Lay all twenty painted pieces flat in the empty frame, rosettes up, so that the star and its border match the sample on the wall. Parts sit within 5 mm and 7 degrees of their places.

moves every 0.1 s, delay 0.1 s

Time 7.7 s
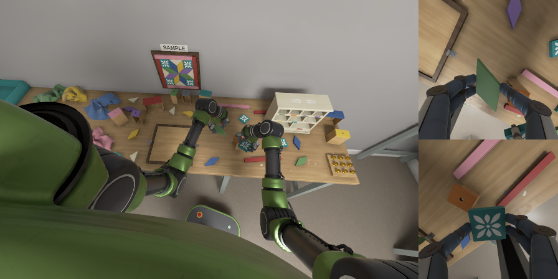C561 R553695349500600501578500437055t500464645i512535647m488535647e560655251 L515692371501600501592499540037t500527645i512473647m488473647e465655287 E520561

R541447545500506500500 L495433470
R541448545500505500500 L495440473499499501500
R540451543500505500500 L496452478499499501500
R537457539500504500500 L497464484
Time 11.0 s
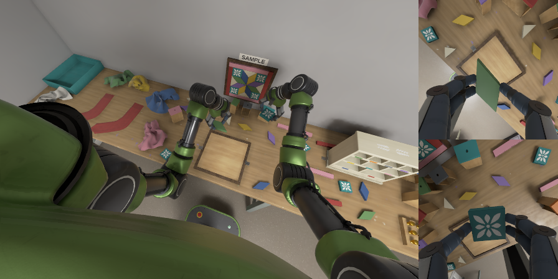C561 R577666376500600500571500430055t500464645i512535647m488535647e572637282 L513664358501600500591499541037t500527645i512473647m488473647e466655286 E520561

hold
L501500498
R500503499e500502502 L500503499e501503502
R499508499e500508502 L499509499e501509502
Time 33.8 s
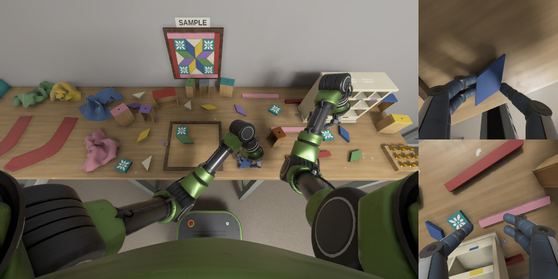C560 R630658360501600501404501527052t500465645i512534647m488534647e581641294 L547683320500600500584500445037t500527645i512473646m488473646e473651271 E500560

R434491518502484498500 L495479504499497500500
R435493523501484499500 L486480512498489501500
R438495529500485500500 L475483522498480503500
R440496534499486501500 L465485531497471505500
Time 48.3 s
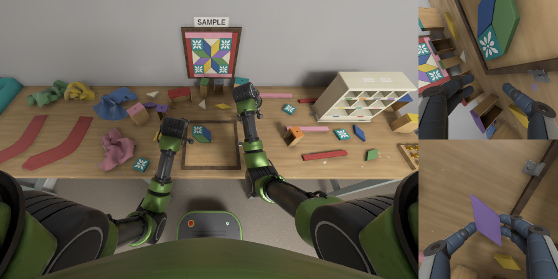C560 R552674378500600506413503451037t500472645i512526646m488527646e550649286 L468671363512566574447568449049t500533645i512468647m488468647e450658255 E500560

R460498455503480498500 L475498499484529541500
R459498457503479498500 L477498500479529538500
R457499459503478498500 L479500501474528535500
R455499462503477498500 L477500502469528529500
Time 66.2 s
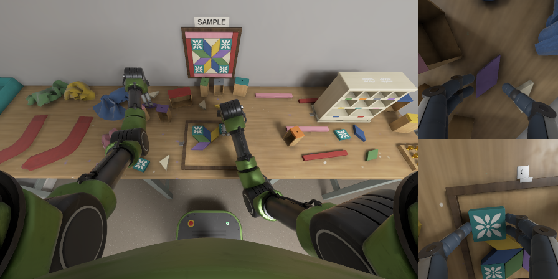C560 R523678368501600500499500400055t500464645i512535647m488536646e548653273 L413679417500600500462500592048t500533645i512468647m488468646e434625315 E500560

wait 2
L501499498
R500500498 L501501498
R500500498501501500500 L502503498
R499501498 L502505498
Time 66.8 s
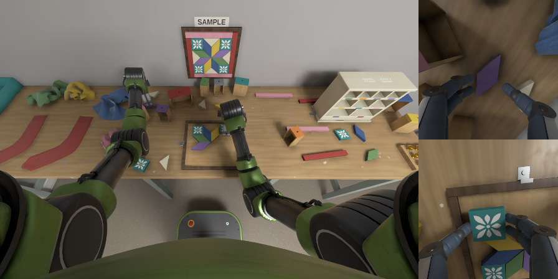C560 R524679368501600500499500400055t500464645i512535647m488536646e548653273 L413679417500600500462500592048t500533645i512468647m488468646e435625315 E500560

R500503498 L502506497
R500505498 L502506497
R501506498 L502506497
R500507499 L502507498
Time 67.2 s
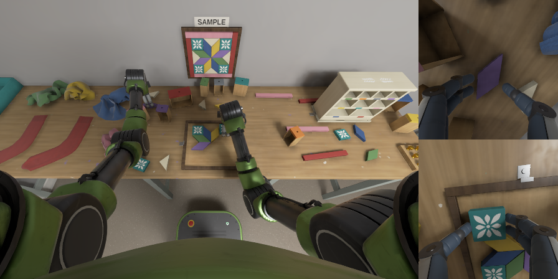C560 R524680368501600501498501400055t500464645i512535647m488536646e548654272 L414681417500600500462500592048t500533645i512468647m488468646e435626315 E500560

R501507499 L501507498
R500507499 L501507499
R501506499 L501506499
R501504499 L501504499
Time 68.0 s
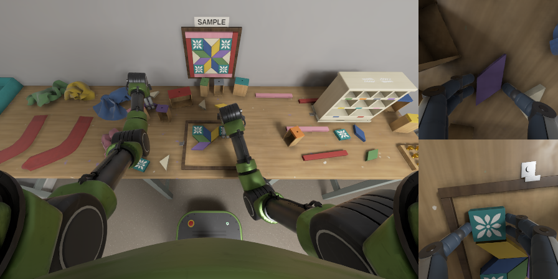C560 R524683368501600500498500400055t500464645i512535647m488536646e548654271 L414685416500600500462500592048t500533645i512468647m488468646e435626314 E500560

hold
Rt500507499i500494499m500494499 Lt500496500i500505500m500505500
Rt500502500i500499500m500499500
Rt500499500i500501500m500501500 Lt500496500i500505500
Rt500498500i500503500m500503500 Lt500496500i500505500m500505500
Rt500496500i500504500m500504500 Lt500496500i500505500m500505500
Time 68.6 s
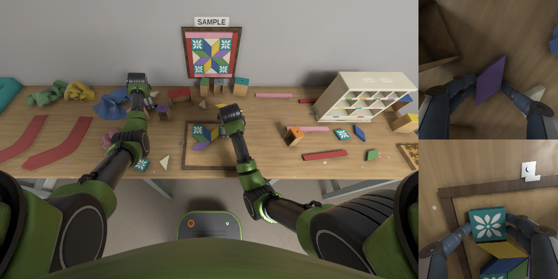C560 R524683368501600500498500400057t500463645i512537647m488537647e548654271 L414685416500600500462500592040t500530645i512472647m488472646e435626314 E500560

Rt500495500i500505500m500505500 Lt500501500i500501500m500501500
Rt500495500 Lt500497499i500502499m500502499
Rt500497500 Lt500493498i500505498m500504498
Lt500489497i500507498m500507498
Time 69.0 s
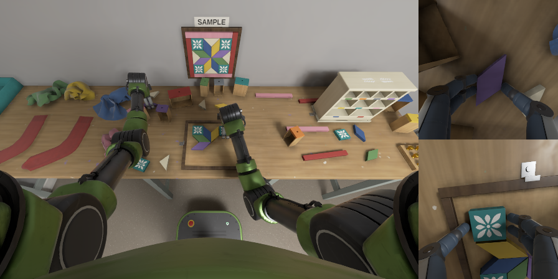C560 R524683368501600500498500400067t500458645i512541647m488541647e548654271 L414685416500600500462500592039t500530645i512473647m488473646e435626314 E500560

hold
R500498499 Li500507499
R500497499 Lt500491498
R500495499 Li500508498
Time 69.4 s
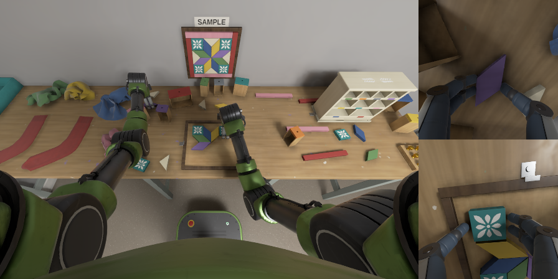C560 R524683368501600500498500400068t500457645i512542647m488542647e548654271 L414685416500600500462500592037t500528645i512474647m488474646e435626314 E500560

R501491499
R501486499
R501481499 L501498499
R502476499 L501497499
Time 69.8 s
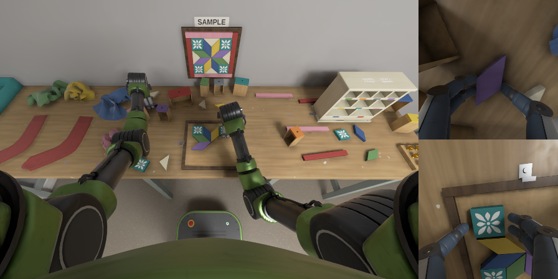C560 R524680368501600501498501400068t500457645i512542647m488542647e548654272 L414685416500600500462500592037t500528645i512474647m488474646e435626314 E500560

R507469497500502500500 L501495499
R517462495500506500500 L501492499
R533459491500512500500 L501489498
R550460488500518500500 L501485498
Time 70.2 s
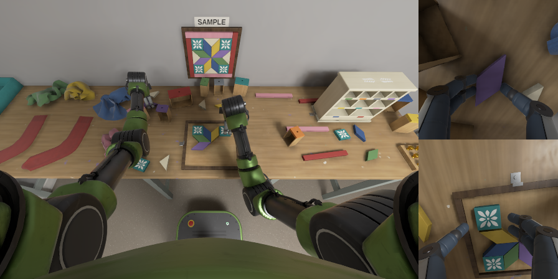C560 R525672367501600501496501400068t500457645i512542647m488542647e548653274 L414684417500600500462500592037t500528645i512474647m488474646e435626314 E500560

R566464484500524500500 L501481498
R575468482500528500500 L501475499
R581474480500531500500 L501467498
R583479479500533500500 L503459497
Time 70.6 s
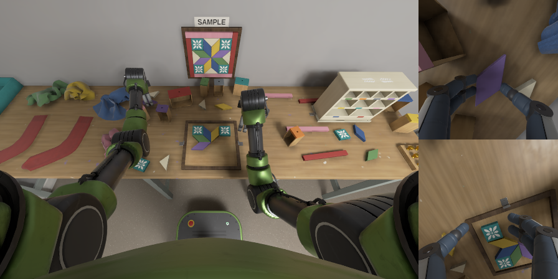C560 R547658362500600501469501405068t500457645i512542647m488542647e552653275 L414678416500600500462500592037t500528645i512474647m488474646e435626314 E500560

R584483479500534500500 L510451491500498501500
R585486479499535499500 L522449483501496501500
R585488479499535499500 L538454471502493502500
R586490479500535499500 L551464462502490502500
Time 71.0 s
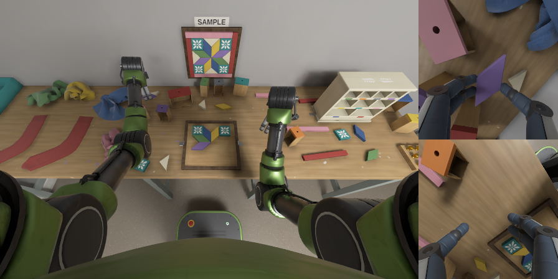C560 R574653356500600501435501424068t500457645i512542647m488542647e558653276 L418662413500600501459499591037t500528645i512474647m488474646e436627314 E500560

R586492479500535500500 L559475455503489503500
R587494479500535500500 L563483452503488503500
R587496480500535499500 L565489451503489503500
R586498480500535499500 L566492450503489503500
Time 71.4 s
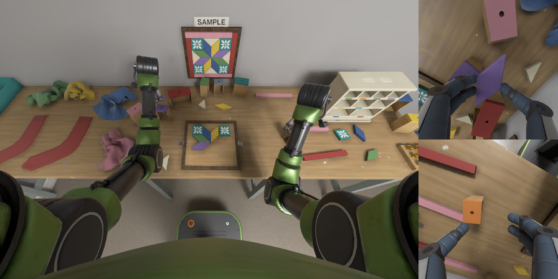C560 R599650350499600501413500451068t500457645i512542647m488542647e567652278 L434654402496600505450494587037t500528645i512474647m488474646e446636305 E500560

R586499480500534499500 L566495450503490503500
R586500479499533499500 L566497450504491503500
R586502479499532499500 L565499451504492503500
R585503479500531499500 L565500451504492503500
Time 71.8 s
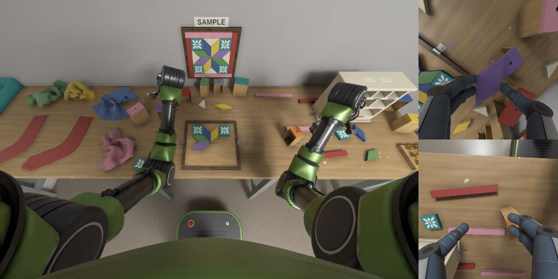C560 R630650343500600501400500492068t500457645i512542647m488542647e577648282 L458652384492599509440488579037t500528645i512474647m488474646e456644294 E500560

R585506479500530499500 L565502450503493502500
R585508479500529499500 L565504450503493502500
R585512479500528499500 L565507450503494502500
R581515480500526499500 L561511453504495503500
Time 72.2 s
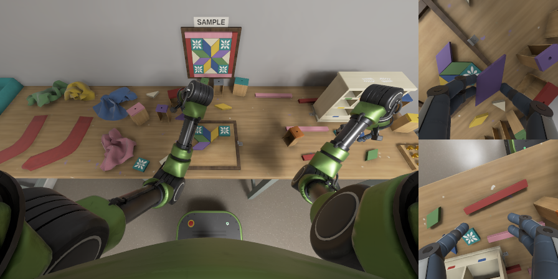C560 R658652336500600500403500526068t500457645i512542647m488542647e591642285 L479653368488598513434483573037t500528645i512474647m488474646e464648284 E500560

R571520482500522499500 L552518460
R558522486500517499500 L539525469502498502500
R538523490500511499500 L523526481
R521519495500507499500 L510522491
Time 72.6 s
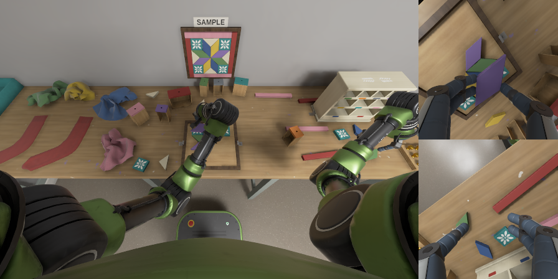C560 R681659331499600500413500549068t500457645i512542647m488542647e603634286 L495659356484597516432478570037t500528645i512474647m488474646e469650275 E500560

R508512498
L499506499500500499500
R500501499501500499500 L499501499
hold
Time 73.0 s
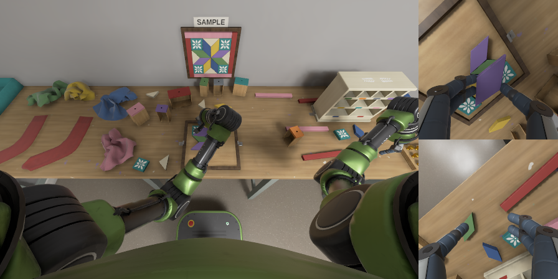C560 R685663330500600500415500553068t500457645i512542647m488542647e607632286 L497664354485598516432478570037t500528645i512474647m488474646e469651273 E500560

hold
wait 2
R498498499
R497498499 L497500500
R497498499
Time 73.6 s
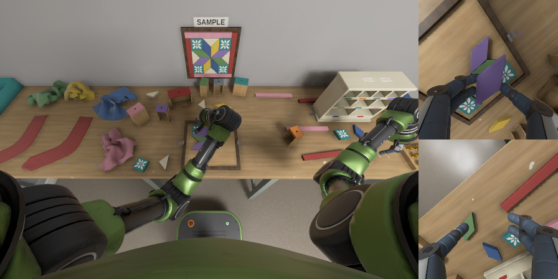C560 R685664330501600501415500552068t500457645i512542647m488542647e606633286 L497664354485598516432478570037t500528645i512474647m488474646e469651273 E500560

hold
hold
hold
B500499500
B500491500
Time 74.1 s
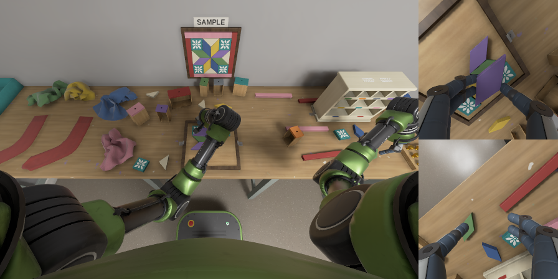C560 R685663330501600501415500552068t500457645i512542647m488542647e606633286 L497664354485598516432478570037t500528645i512474647m488474646e469652273 E500560

B500477500
B501464500
B501457500
L505499499 B501458499
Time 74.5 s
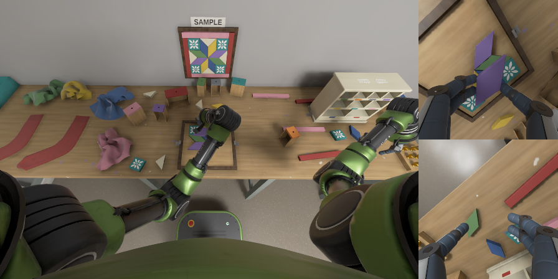C560 R686662330501600501415501552068t500457645i512542647m488542647e609633286 L498664354485598516432479570037t500528645i512474647m488474646e471652273 E500560

B501467499
B501482500
hold
hold
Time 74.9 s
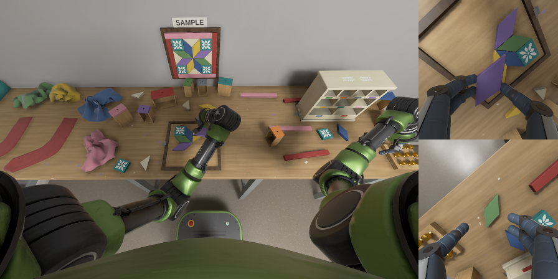C560 R683665330500600501415499552068t500457645i512542647m488542647e603633286 L495664354484597516432477570037t500528645i512474647m488474646e466652272 E500560

hold
hold
hold
hold
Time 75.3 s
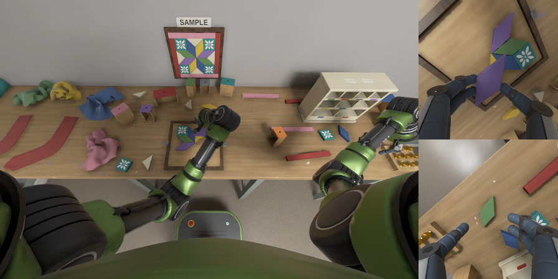C560 R685663330501600501415501552068t500457645i512542647m488542647e607633286 L497664354485598516432478570037t500528645i512474647m488474646e470652273 E500560

hold
hold
hold
hold
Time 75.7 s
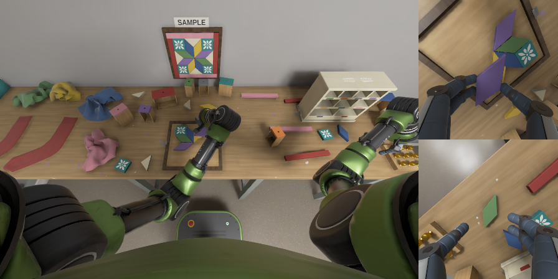C560 R684663330501600501415500552068t500457645i512542647m488542647e605633286 L496664354485598516432478570037t500528645i512474647m488474646e468652273 E500560

hold
hold
R499500499t500501500i500499500m500499500 L500500499
R499504499t500505500i500495500m500495500 L499504499
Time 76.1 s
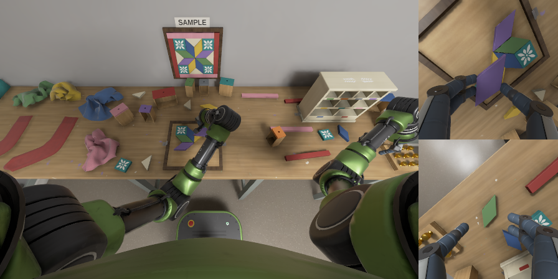C560 R685663330501600501415500552068t500457645i512542647m488542647e606633286 L497664354485598516432478570037t500528645i512474647m488474646e469652273 E500560

R498512500 L499511499500499500500
R499526500t500505500i500495500m500495500 L500523499
R499536500t500501500i500499500m500499500 L501532499
R500536500500500501500t500504500i500497500m500497500 L501532499501499500500
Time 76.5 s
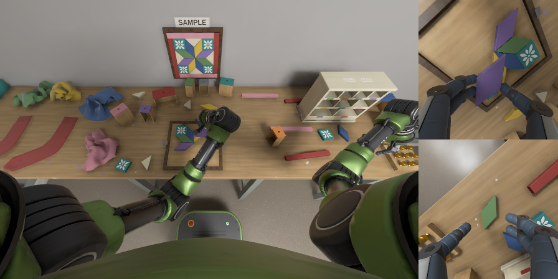C560 R685667330501600500415500552059t500462645i512538647m488538647e605634285 L497667354485598516431478569037t500528645i512474647m488474646e468652272 E500560

R499528500t500503500i500497500m500497500 L500526499
R499517500t500503500 L500516499
R499509499t500501500 L499508499
R499503499
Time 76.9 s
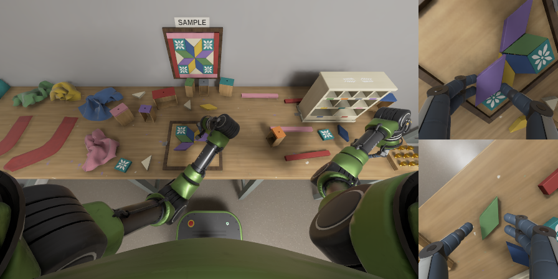C560 R685678331499600500415499552053t500465645i512535647m488535647e604635284 L497676354484597516431477568037t500528645i512474647m488474646e466653269 E500560

hold
hold
hold
R499500499 L499500499
R499502499499500499500 L500502500
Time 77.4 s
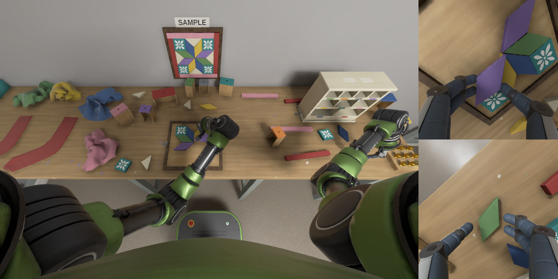C560 R685679331500600500415499552053t500465645i512534647m488534647e604635284 L497677354484597516431477568037t500528645i512474647m488474646e466653269 E500560

R498504499 L500503500
R498505499 L500505501
R498506499 L500505500
R499506499 L499506500
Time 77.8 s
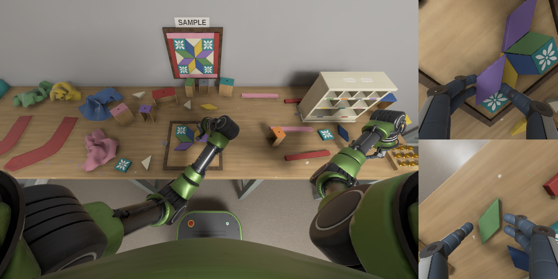C560 R684680331500600499415501552053t500465645i512534647m488534647e604635284 L497678355484597516431477569037t500528645i512474647m488474646e466653269 E500560

R499506499 L499506499
R499505499 L499507499
R499505499 L499506499
R499505499 L499505500
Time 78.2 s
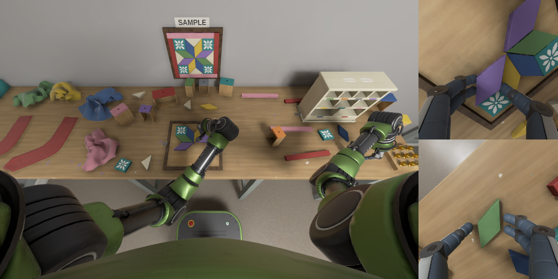C560 R684683331500600499415501552053t500465645i512534647m488534647e604636284 L497681355484597516431477568037t500528645i512474647m488474646e466653269 E500560

R499506499 L498502500
R499505499 L498501500
hold
Lt500492499
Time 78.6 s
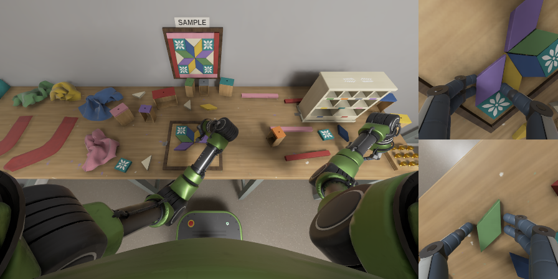C560 R684685331500600499415501552053t500465645i512534647m488534647e603636284 L497682355484597516431477569037t500528645i512474647m488474646e466653269 E500560

hold
hold
Rt500505500i500495500m500495500 Lt500495499i500505499m500505499
Lt500499500i500501500m500501500
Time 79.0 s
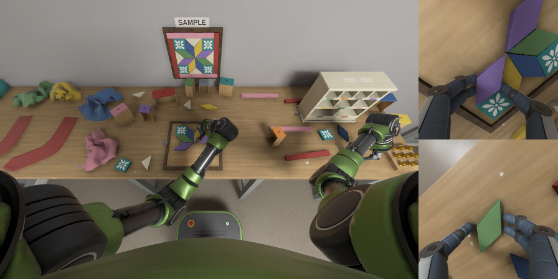C560 R684685331500600499415501552052t500465645i512534647m488534647e603636284 L497682355484597516431477568037t500528645i512474646m488474646e466653269 E500560

Rt500505500i500495500m500495500 Lt500501500i500499500m500499500
Rt500505500i500495500m500495500 Lt500502500i500497500m500497500
Rt500505500i500494500m500495500 Lt500503500i500496500m500496500
Rt500505500m500495500 Lt500503500m500496500
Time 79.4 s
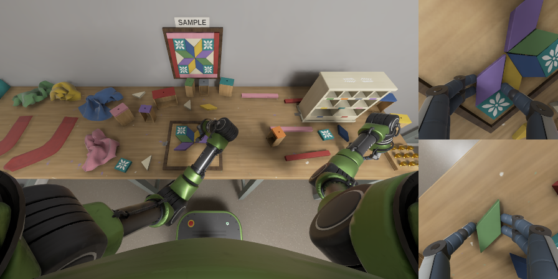C560 R684685331500600499415501552042t500470645i512529647m488529647e603636284 L497682355484597516431477568040t500530645i512472647m488472646e466653269 E500560

Rt500501500i500499500m500499500 Li500496500
Rt500505499i500496499m500497499 Lt500502500m500498500
Rt500509497i500494498m500494498
Rt500511497i500492498m500492498 Lm500499500
Rt500510497 L499499500
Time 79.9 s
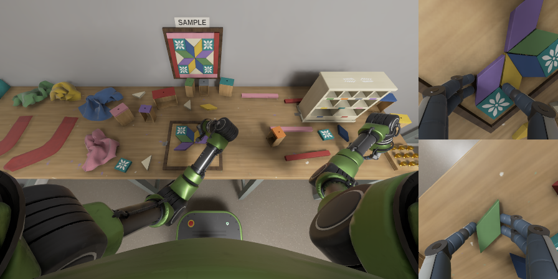C560 R684685331500600499415501552038t500473645i512527647m488527647e603636284 L497682355484597516431477568048t500533645i512468647m488468646e466653269 E500560

Ri500491498m500491498 L498499501
L497499502
L496499502
L496498501
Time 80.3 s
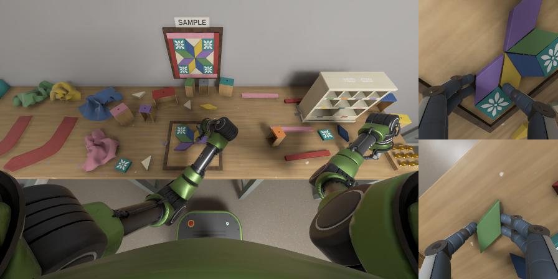C560 R684685331500600499415501552037t500473645i512527647m488527647e603636284 L497682356484597516431477568048t500533645i512468647m488468646e466653269 E500560

hold
R499498499 L498497500
L499493499
R499496499 L500488499
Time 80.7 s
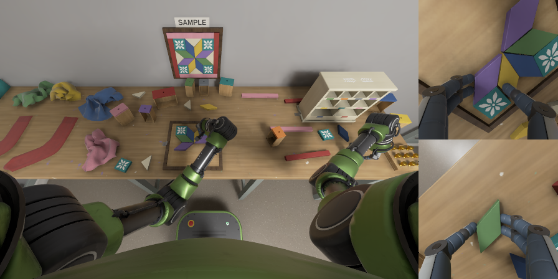C560 R684685331500600499415501552037t500473645i512527647m488527647e603636284 L496682356484597516431477568048t500533645i512468647m488468646e465653269 E500560

R499495499 L500482498
R499492499 L498479497500498499500
R499489499 L491480495501490498500
R499485499 L483483493503481496500
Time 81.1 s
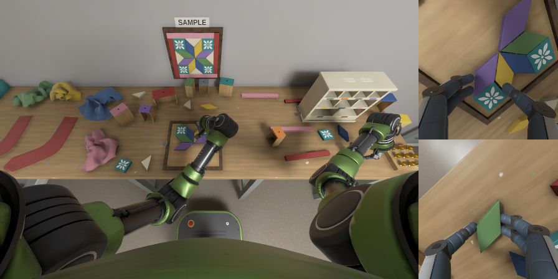C560 R684684331500600499415501552037t500473645i512527647m488527647e603636284 L496677356485597516430477568048t500533645i512468647m488468646e466653270 E500560

R499480500 L474488489509472493500
R495478499 L466491486515468489500
R484478496500498500500 L458494482523466485500
R469481491501496500500 L453495480528466481500
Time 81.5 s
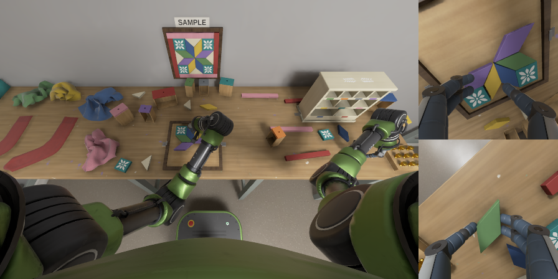C560 R684678331500600500415501552037t500473645i512527647m488527647e604635284 L488672353488597523411479541048t500533645i512468647m488468646e464654269 E500560

R452485488501493500500 L452496479530466477500
R439488485502491500500 L453497480528466474500
R429491484502488500500 L457498483525466470500
R423493484502486500500 L462499485521466468500
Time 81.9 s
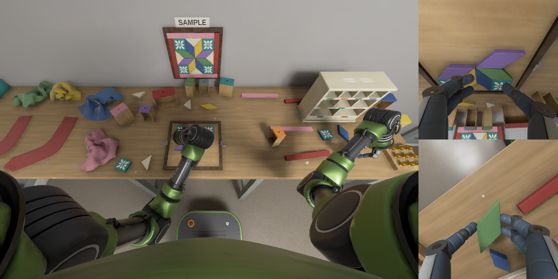C560 R672674328501600501412500547037t500473645i512527647m488527647e595643280 L475671348497588547400494505048t500533645i512468647m488468646e452658254 E500560

R419495485502484500500 L466499486518465466500
R417495486502483500500 L469500487515465465500
R416496488502481500500 L471500488512464464500
R416497489502479500500 L473500489510463463500
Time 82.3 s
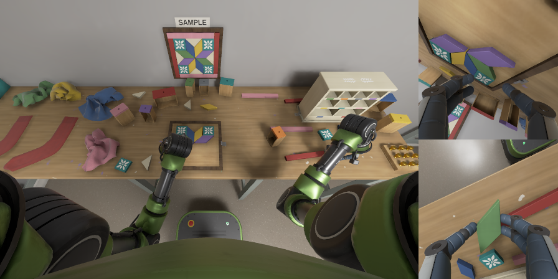C560 R643672323501600504404500529037t500473645i512527647m488527647e578653268 L463671344506573568415539466048t500533645i512468647m488468646e445659240 E500560

R415498491502477499500 L474500489508462463500
R424498493502478499500 L477500490506465467500
R448498495502485500500 L484500493503476478500
R473499497
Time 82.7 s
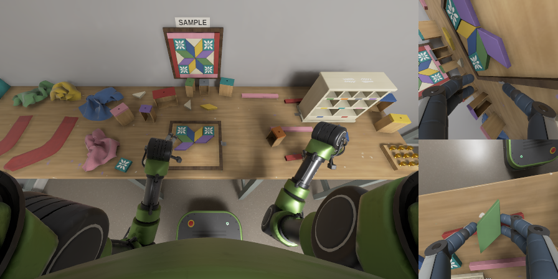C560 R617671321502600507400502505037t500473645i512527647m488527647e563658254 L455670341504564576457570443048t500533645i512468647m488468646e444658232 E500560

hold
hold
hold
hold
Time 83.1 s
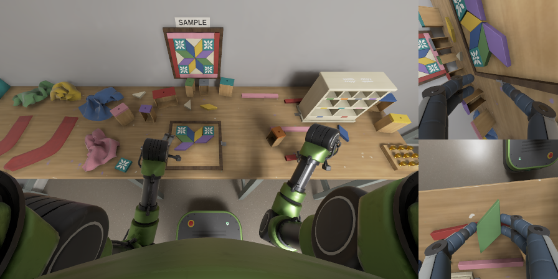C560 R613671320501600507400501501037t500473645i512527647m488527647e560659250 L453671340503564577464572441048t500533645i512468647m488468646e444658231 E500560

hold
R473499499501490499500 L493499496501487489500
R447499499502481498500 L487499494502474477500
R424499499502472497500 L482500492501464468500
R418499499503468497500 L480500491500461466500
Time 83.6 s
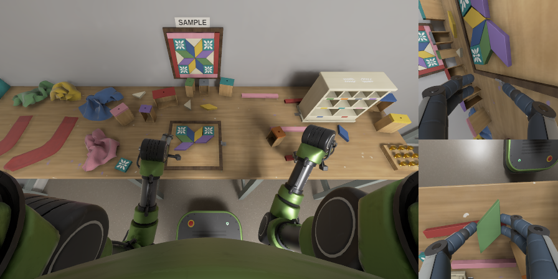C560 R606671321501600508400501492037t500473645i512527647m488527647e558659246 L452670340500563578478576438048t500533645i512468647m488468646e444658229 E500560

R417499501503466497500 L479500491498460465500
R418500504503464497500 L478500491497459466500
R418501507503463497500 L476499491495459466500
R418502509502463497500 L475499491494459467500
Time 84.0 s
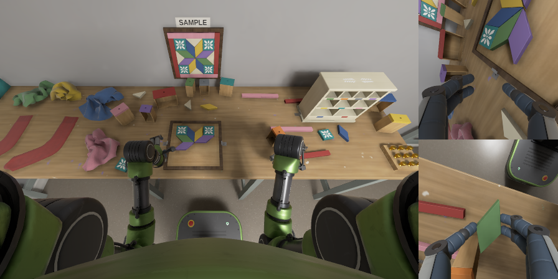C560 R580671322502599511410507457037t500473645i512527647m488527647e556658233 L445671338491566575537572441048t500533645i512468647m488468646e448657228 E500560

R418502511503463496500 L473499491493459467500
R418502514503464496500 L472500491492459468500
R418503516503465496500 L471500490490459468500
R418503519503466496500 L469500490489458469500
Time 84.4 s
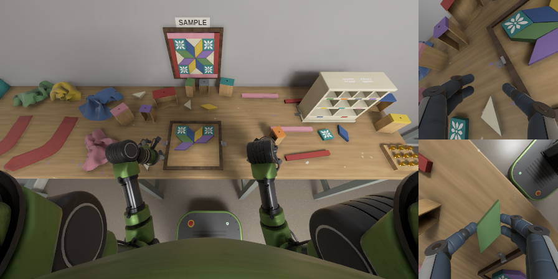C560 R553671325502599514435512425037t500473645i512527647m488527647e561658230 L436671334485576563582545465048t500533645i512468647m488468646e451658231 E500560

R419505521503468496500 L466501489487458470500
R420505523503470496500 L463502488485458472500
R422506524503473496500 L461502487483457475500
R426507525503476496500 L459503486481457478500
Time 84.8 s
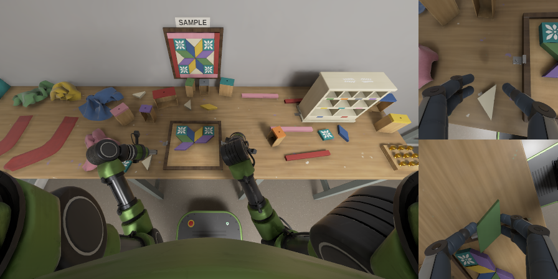C560 R527673332502598518468517407037t500473645i512527647m488527647e560659239 L425671331488589544599510506048t500533645i512468647m488468646e451658237 E500560

R435508524502480497500 L458504486479456481500
R445509521502484498500 L458505486478455484500
R459509517502488499500 L460506486480455487500
R472509512502492499500 L463506487483456491500
